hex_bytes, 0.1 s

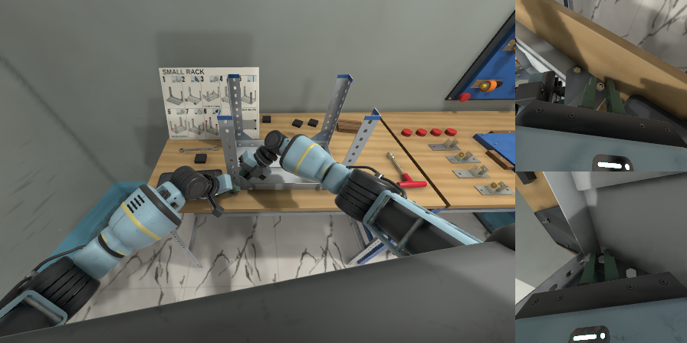R -74 553 432, -68 69 -24, 71 70 0, 12. L -84 554 397, 45 78 44, -86 50 0, 18. Base. Head -10 49. Camera 577, 0 75 66, 100 0 0

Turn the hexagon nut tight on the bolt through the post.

800800800800800800FFF80A7F480A6A18108AFFFD800800800800800
